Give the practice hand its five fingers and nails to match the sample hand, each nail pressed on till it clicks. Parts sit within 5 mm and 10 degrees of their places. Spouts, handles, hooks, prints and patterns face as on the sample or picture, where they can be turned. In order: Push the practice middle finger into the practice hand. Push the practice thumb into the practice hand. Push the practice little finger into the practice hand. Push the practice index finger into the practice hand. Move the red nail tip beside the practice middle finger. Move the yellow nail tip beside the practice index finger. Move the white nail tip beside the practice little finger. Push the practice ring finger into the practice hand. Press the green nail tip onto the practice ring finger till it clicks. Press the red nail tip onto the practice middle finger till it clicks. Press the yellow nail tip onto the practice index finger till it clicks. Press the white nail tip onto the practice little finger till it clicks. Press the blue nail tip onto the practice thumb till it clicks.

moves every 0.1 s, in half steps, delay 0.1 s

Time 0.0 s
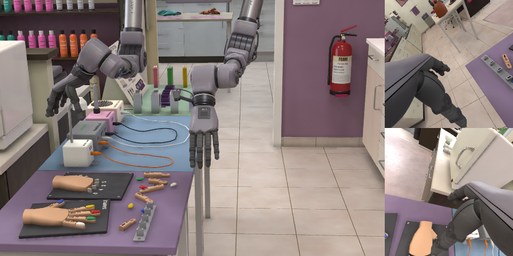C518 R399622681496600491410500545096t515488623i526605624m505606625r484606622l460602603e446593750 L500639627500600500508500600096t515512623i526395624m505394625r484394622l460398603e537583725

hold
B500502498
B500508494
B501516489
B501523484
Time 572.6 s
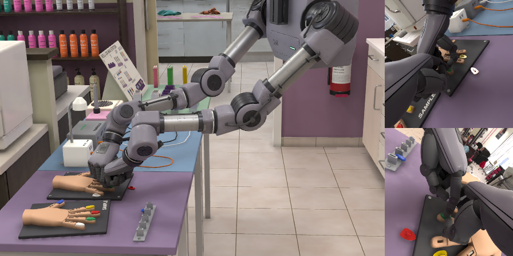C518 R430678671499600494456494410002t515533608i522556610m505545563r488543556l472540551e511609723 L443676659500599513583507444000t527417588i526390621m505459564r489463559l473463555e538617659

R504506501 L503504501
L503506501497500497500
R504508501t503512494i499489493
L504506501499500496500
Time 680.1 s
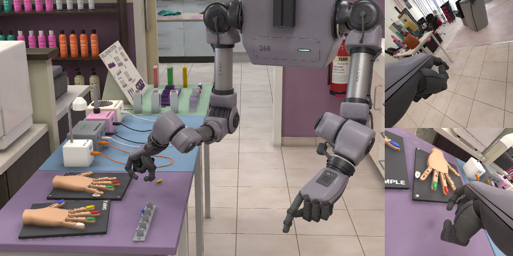C518 R456674671499600500422499563010t516528608i522564610m505543575r489540566l473537559e523641721 L561653549488599501576509564000t527417588i526390621m505459564r489463559l473463555e608631636

B496508489
B491519472
R507502502 B486530456
B484535450
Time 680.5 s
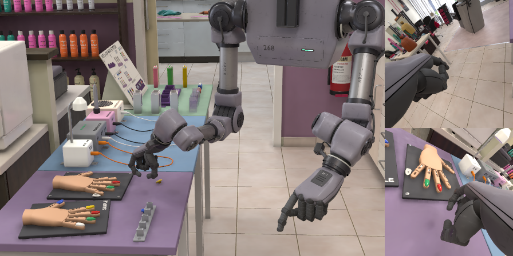C518 R462674680499600500427500568010t516528608i522564610m505543575r489540566l473537559e532641725 L557653550488599502581509558000t527417588i526390621m505459564r489463559l473463555e611631634

B485532454
B490522467
R496498499501502502500 B496509486
hold
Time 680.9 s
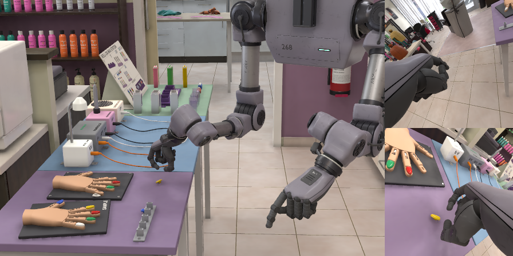C518 R472674692499600500435499576010t516528608i522564610m505543575r489540566l473537559e546641729 L554653553488599503586509550000t527417588i526390621m505459564r489463559l473463555e615631631

hold
hold
hold
hold
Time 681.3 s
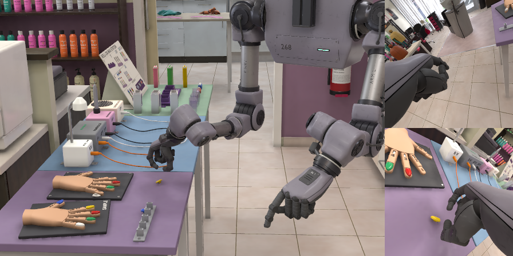C518 R471674692499600500434499575010t516528608i522564610m505543575r489540566l473537559e545641729 L553653553488599503586509550000t527417588i526390621m505459564r489463559l473463555e614631631

hold
R500508500
R502516499
R502520499502500499500
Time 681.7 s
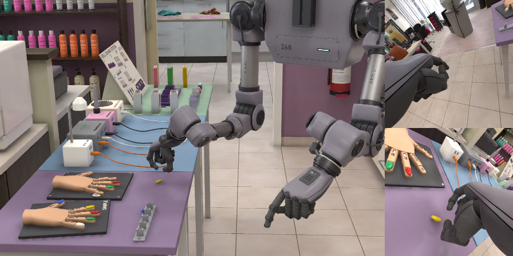C518 R471676692499600500434499576010t516528608i522564610m505543575r489540566l473537559e545641729 L553653553488599503586509550000t527417588i526390621m505459564r489463559l473463555e615631631

R500518500
R500510500
hold
hold
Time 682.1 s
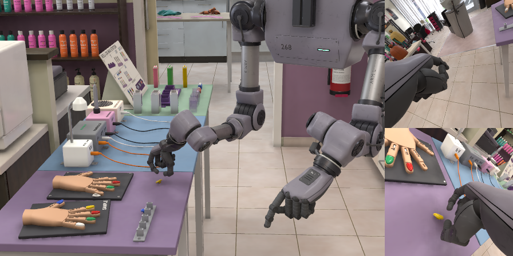C518 R471678692499600501434499576010t516528608i522564610m505543575r489540566l473537559e546641729 L553653553488599503586509550000t527417588i526390621m505459564r489463559l473463555e615631631

hold
hold
hold
R499500498
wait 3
R491498505505502509500
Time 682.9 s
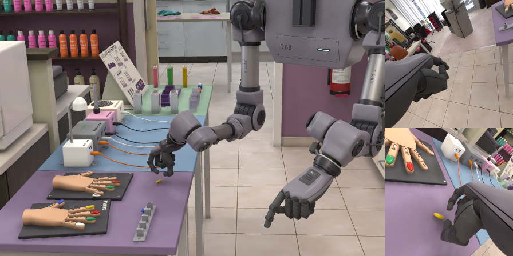C518 R471678691499600501434499576010t516528608i522564610m505543575r489540566l473537559e546641729 L553653553488599503586509550000t527417588i526390621m505459564r489463559l473463555e615631631

R482498510512504517500
R478500511516506522500
R476502512516508524500
R482506508512506519500
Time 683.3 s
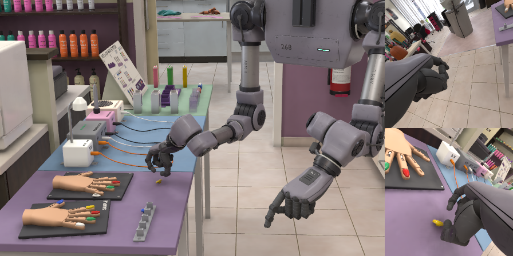C518 R467678694486599510438483577010t516528608i522564610m505543575r489540566l473537559e546641727 L553653553488599503586509550000t527417588i526390621m505459564r489463559l473463555e615631631

R489512506508504512500
R497516503
R500514500
R503508497
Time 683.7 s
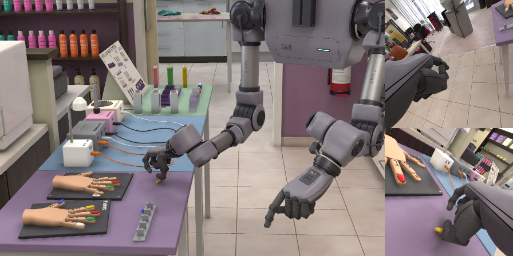C518 R464681695479597516442475577010t516528608i522564610m505543575r489540566l473537559e545641727 L553653553488599503586509550000t527417588i526390621m505459564r489463559l473463555e615631631

R506502494
R506500494
R505502496t500500501
R504500499
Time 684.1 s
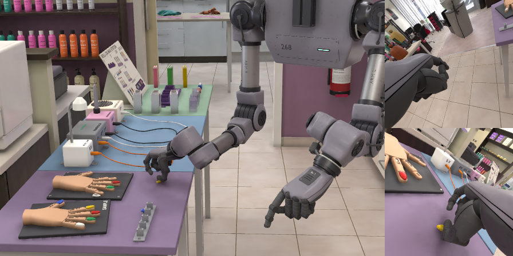C518 R465681694479597516442475577010t515529608i522564610m505543575r489540566l473537559e546641726 L553653553488599503586509550000t527417588i526390621m505459564r489463559l473463555e615631631

R502500499
hold
hold
R500498500
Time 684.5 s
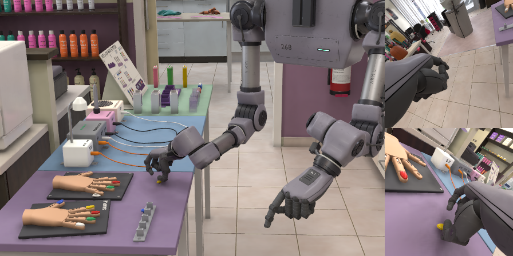C518 R466681694479597516442475578010t516529609i522564610m505543575r489540566l473537559e547641726 L553653553488599503586509550000t527417588i526390621m505459564r489463559l473463555e615631631

R500494500
R504492499497500497500
R509490495493500492500
R516492491488500483500
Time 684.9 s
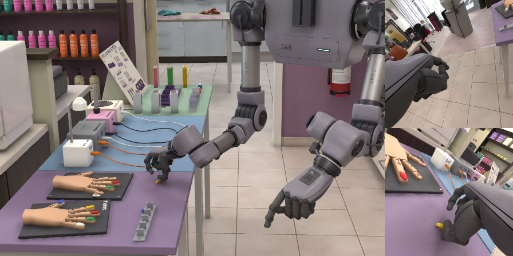C518 R467680693481597514441478578010t515529609i522564610m505543575r489540566l473537559e547641726 L553653553488599503586509550000t527417588i526390621m505459564r489463559l473463555e615631631

R521492487484500478500
R519492488483500480500
R516494491486500483500
R509498495493500490500
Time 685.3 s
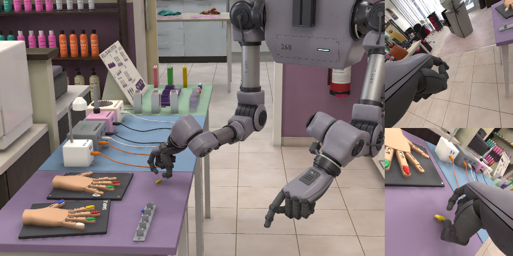C518 R471678690495600502439495579010t515529609i522564610m505543575r489540566l473537559e546641726 L553653553488599503586509550000t527417588i526390621m505459564r489463559l473463555e615631631

hold
hold
hold
R490500507507500508500
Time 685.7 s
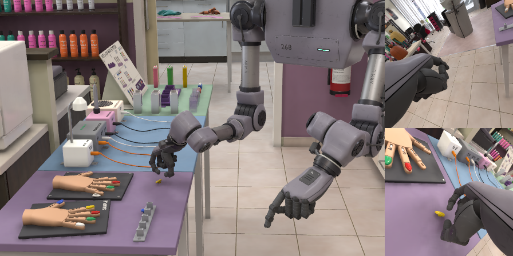C518 R472678690498600500439499580010t515529609i522564610m505543575r489540566l473537559e546641726 L553653553488599503586509550000t527417588i526390621m505459564r489463559l473463555e615631631

R478500516516498516500
R471500520520498523500
R471502520518498524500
R480510515514498517500
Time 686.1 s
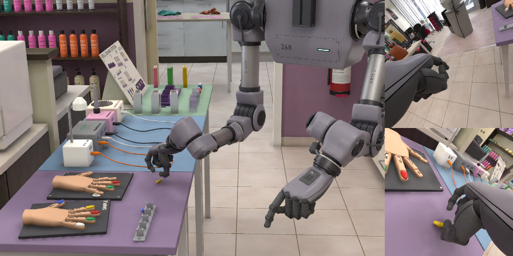C518 R466678694484598513440480577010t515529609i522564610m505543575r489540566l473537559e545641727 L553653553488599503586509550000t527417588i526390621m505459564r489463559l473463555e615631631

R490516507507500508500
R498514501
R501510496501500502500
R505506494
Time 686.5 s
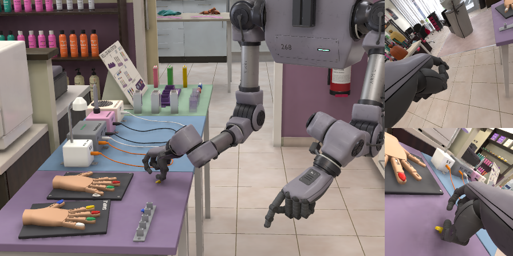C518 R464681695480597516441475577010t515529609i522564610m505543575r489540566l473537559e545641727 L553653553488599503586509550000t527417588i526390621m505459564r489463559l473463555e615631631

R507502496
R507502496
R507502496
hold
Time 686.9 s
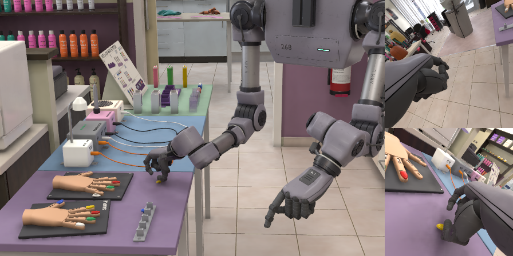C518 R466681694480597516441475577009t515529608i522564610m505543575r489540566l473537559e547641726 L553653553488599503586509550000t527417588i526390621m505459564r489463559l473463555e615631631

Rt500499500
hold
hold
hold
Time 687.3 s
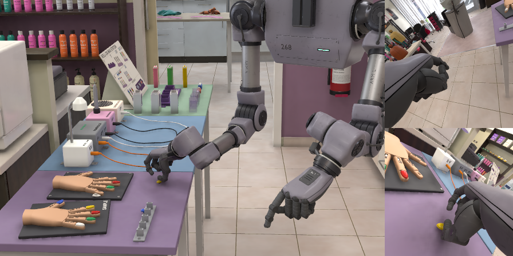C518 R466681694480597516441475577009t516529608i522564610m505543575r489540566l473537559e547641726 L553653553488599503586509550000t527417588i526390621m505459564r489463559l473463555e615631631

R500498500
R500494500
R503490497497500497500
R508490493493500492500
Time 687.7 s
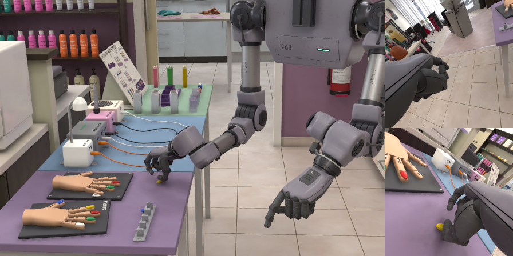C518 R466680694481597515441476577010t516528608i522564610m505543575r489540566l473537559e547641726 L553653553488599503586509550000t527417588i526390621m505459564r489463559l473463555e615631631

R516492491486500483500
R521492487483500478500
R522492489484500478500
R516494491488500481500
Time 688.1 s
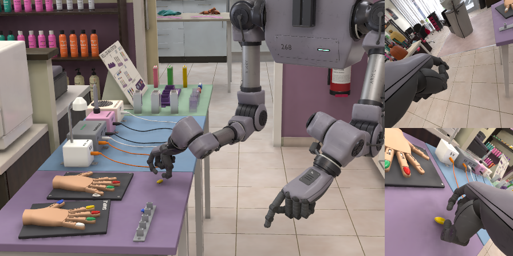C518 R471678691495600505438493579010t516528608i522564610m505543575r489540566l473537559e547641726 L553653553488599503586509550000t527417588i526390621m505459564r489463559l473463555e615631631

R508496493493500490500
R501498497497500497500
hold
hold
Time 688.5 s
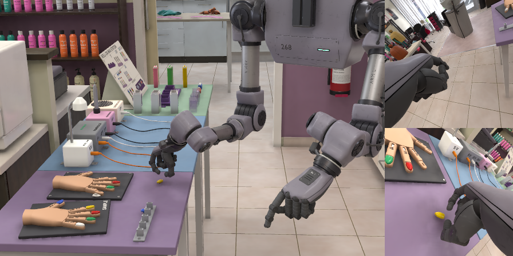C518 R472678690499600501438499579010t516528608i522564610m505543575r489540566l473537559e546641726 L553653553488599503586509550000t527417588i526390621m505459564r489463559l473463555e615631631

hold
hold
hold
hold
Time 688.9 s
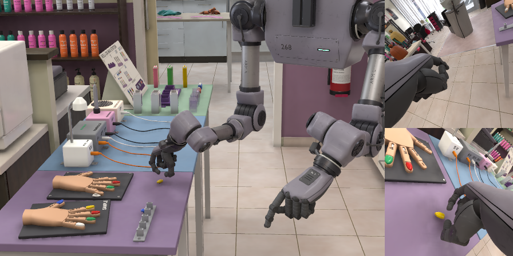C518 R472678690499600501438499579010t516528608i522564610m505543575r489540566l473537559e546641726 L553653553488599503586509550000t527417588i526390621m505459564r489463559l473463555e615631631

hold
R494512502500494500500
R487522504500488500500
R489524506
R495522504501496502500
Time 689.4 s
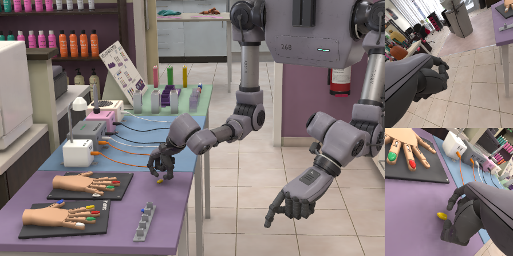C518 R470682691499600501434499575010t516528608i522564610m505543575r489540566l473537559e545641728 L553653553488599503586509550000t527417588i526390621m505459564r489463559l473463555e615631631

R500514500
hold
hold
hold
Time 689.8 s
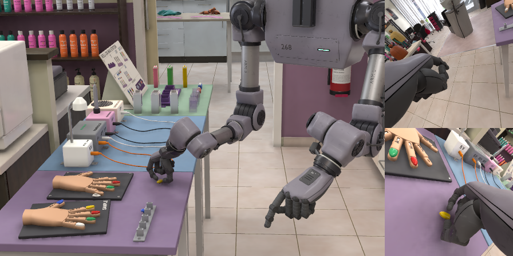C518 R470683691499600501434498575010t516528608i522564610m505543575r489540566l473537559e546641729 L553653553488599503586509550000t527417588i526390621m505459564r489463559l473463555e615631631

hold
R499500498
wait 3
Rt500504500i500496500
Rt500505500i500495500
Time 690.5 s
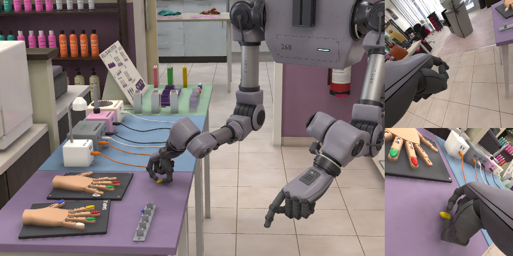C518 R470683690499600501434498575010t516528608i522564610m505543575r489540566l473537559e545641728 L553653553488599503586509550000t527417588i526390621m505459564r489463559l473463555e615631631

Ri500495500
Rt500503500i500495500
Rt500502500i500495500
Rt500502500
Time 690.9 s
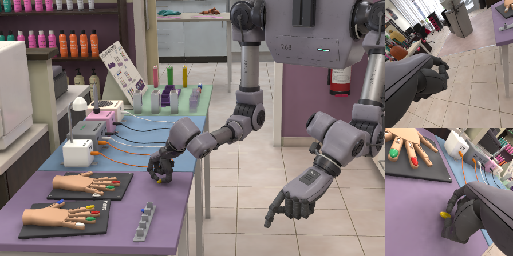C518 R470683690499600501434498575002t516534608i522557610m505543575r489540566l473537559e545641728 L553653553488599503586509550000t527417588i526390621m505459564r489463559l473463555e615631631

Rt500499500i500499500
Rt501502498i500497498m500500498r500500499l500501499
R500500500t501503498i500496497m500500497r500500497l500500497
Rm500500497
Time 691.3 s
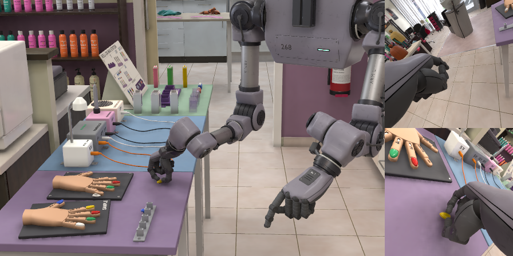C518 R470683690499600501434498575001t516533608i522556610m505544574r489540566l473538559e545641728 L553653553488599503586509550000t527417588i526390621m505459564r489463559l473463555e615631631

Rt501505498i500495498m500500497r500500497l500500498
Rm500500497r500500497l500500498
Rm500500497r500500497l500500498
hold
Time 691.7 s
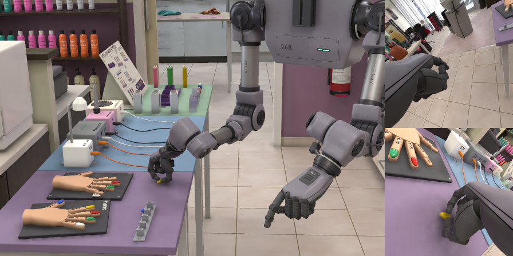C518 R470683690499600501434498575001t516533608i522556610m505544570r489540562l473537556e545641728 L553653553488599503586509550000t527417588i526390621m505459564r489463559l473463555e615631631

Rm500500497r500501497l500501498
R500492500
R500478500
R496466501498496501500m500501498r500501499l500501499
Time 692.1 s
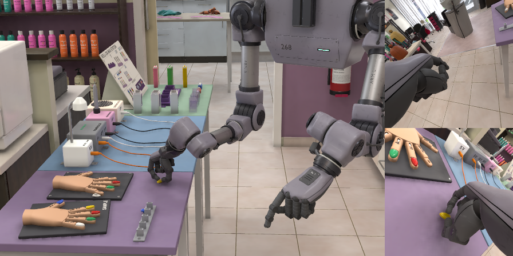C518 R470682690499600501434498575001t516533608i522556610m505544566r488541558l473538553e545641728 L553653553488599503586509550000t527417588i526390621m505459564r489463559l473463555e615631631

R490462501500486500500
R483468499499470498500
R474482498499452498500
R468494500500440500500
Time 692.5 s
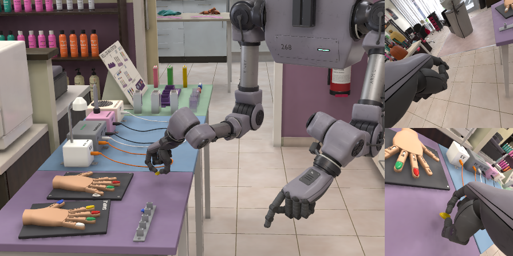C518 R467675690499600500422499563002t516533608i522556610m505545565r488542558l473539553e544641733 L553653553488599503586509550000t527417588i526390621m505459564r489463559l473463555e615631631

R466498498501436502500
R465498496499436503500
R465498496498436501500
R465500496498438501500
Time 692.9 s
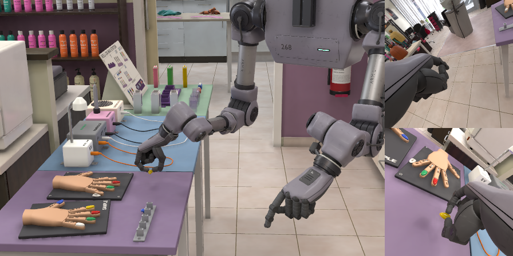C518 R460674690499600500402499520002t516533608i522556610m505545565r488542558l473539553e538638747 L553653553488599503586509550000t527417588i526390621m505459564r489463559l473463555e615631631

R465498496498438501500
R467498496500436500500
R467498496500436500500
R465500496497436499500
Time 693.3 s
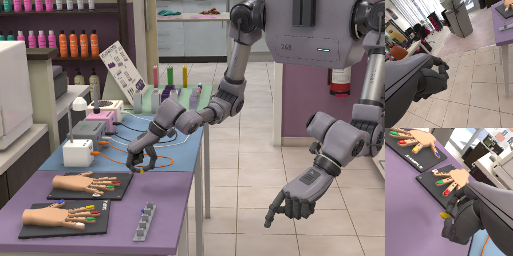C518 R452674689499600500404499472002t516533608i522556610m505545565r488542558l473539553e525631763 L553653553488599503586509550000t527417588i526390621m505459564r489463559l473463555e615631631

R465500496497436499500
R465498496498438501500
R467498494498436501500
R465498494499436498500
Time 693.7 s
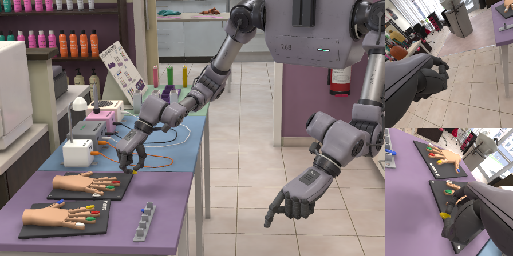C518 R445674688499600499428499430002t516533608i522556610m505545565r488542558l473539553e508619773 L553653553488599503586509550000t527417588i526390621m505459564r489463559l473463555e615631631

R465498494499436498500
R465498494498436501500
R467498496498438501500
R467498496500438500500
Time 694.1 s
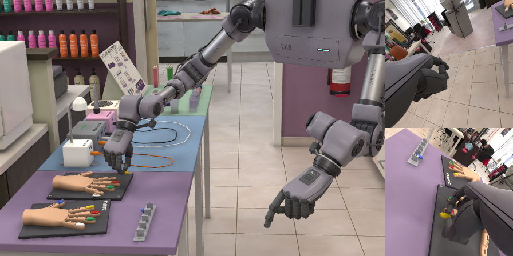C518 R438674687500600499468499405002t516533608i522556610m505545565r488542558l473539553e494610771 L553653553488599503586509550000t527417588i526390621m505459564r489463559l473463555e615631631

R467496494500438500500
R473496494499444498500
R484498495499460498500
R491500497500476500500
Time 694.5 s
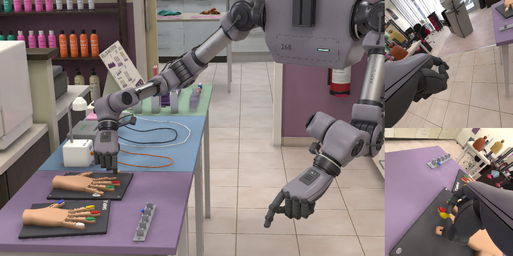C518 R431673685501600498511498401002t516533608i522556610m505545565r488542558l473539553e487610759 L553653553488599503586509550000t527417588i526390621m505459564r489463559l473463555e614631631

R496500499500490500500
hold
hold
hold
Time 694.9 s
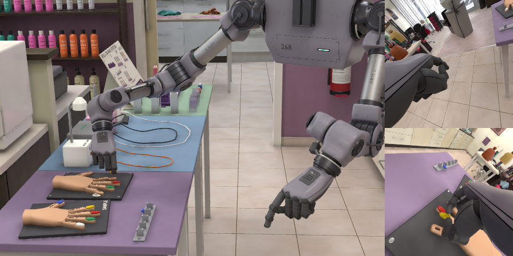C518 R431673685501600498518498402002t516533608i522556610m505545565r488542558l473539553e486611757 L553653553488599503586509550000t527417588i526390621m505459564r489463559l473463555e615631631

R502500499
hold
R501500497 B500499500
R501500496 B499498500
R503500495 B499497500
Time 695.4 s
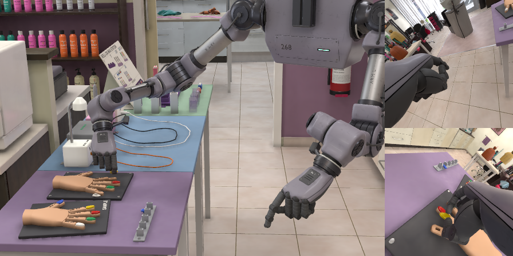C518 R431673685501600498518498402002t516533608i522556610m505545565r488542558l473539553e486611758 L553653553488599503586509550000t527417588i526390621m505459564r489463559l473463555e614631631

R503500497 B499497500
R505500494 B498497500
R503500491 B498497500
R506502492 B498496499
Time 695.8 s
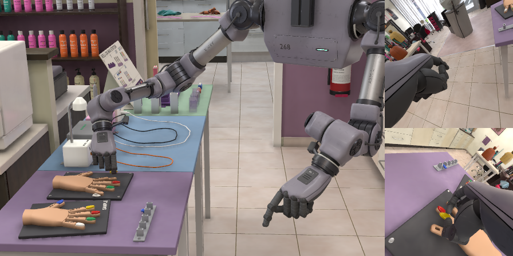C518 R431673685501600498518498402002t516533608i522556610m505545565r488542558l473539553e486612758 L552653554488599503586509550000t527417588i526390621m505459564r489463559l473463555e614631632

R505500490 B498495499
R505500490 B498495500
R505500488 B497495500
R508500485 B497494499
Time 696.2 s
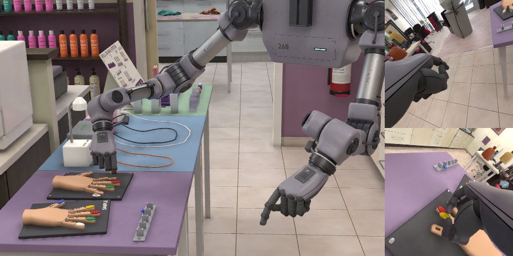C518 R431673685501600498518498402002t516533608i522556610m505545565r488542558l473539553e485613759 L551653556488599503586509550000t527417588i526390621m505459564r489463559l473463555e612631634

R508500487 B497493499
R506498486 B497493499
R507498483500498500500 B496493500
R511500482 B496492500
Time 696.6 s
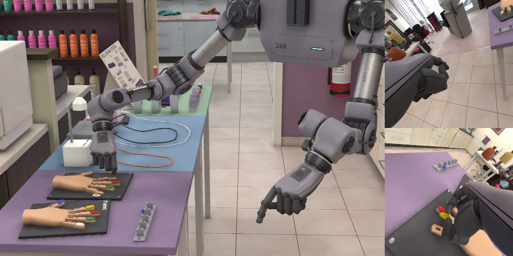C518 R431673685501600498518498402002t516533608i522556610m505545565r488542558l473539553e485615760 L549653559488599503586509549000t527417588i526390621m505459564r489463559l473463555e610631637

R510502484 B496492499
R509500482t500505499i500495497 B496491499
R510500480 B496491499
R512500479 B495490499
